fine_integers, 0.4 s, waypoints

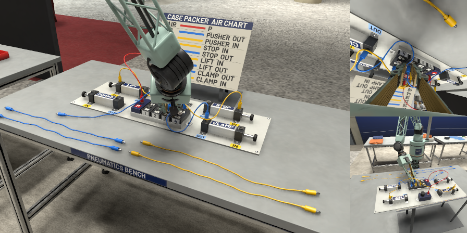R 973 -340 78, 64 30 -71, -42 91 0, 21. Camera 128 -725 567, 80 34 -49, 41 -91 3
97285,-33965,7804,-5104,23137,2135,2118

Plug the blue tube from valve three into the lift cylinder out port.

91378,-35337,14203,-3760,24218,2530,2116
